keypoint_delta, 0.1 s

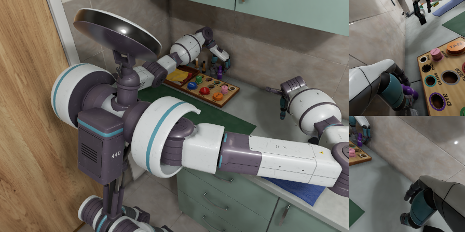R 494 891 1010, 0 100 0, 52 0 85, 40, tips 21 28 153, 30 88 154, 6 88 155. L 247 944 1492, 3 100 8, -93 -1 36, 22, tips 21 -34 153, 30 -78 154, 6 -73 155. Base. Camera 1004, -3 66 75, 100 5 0

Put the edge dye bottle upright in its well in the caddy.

R500500500498500496502500504t500500500i500500500m500500500 L500497500514500495486500505t500495499i500503499m501502499 B500500500
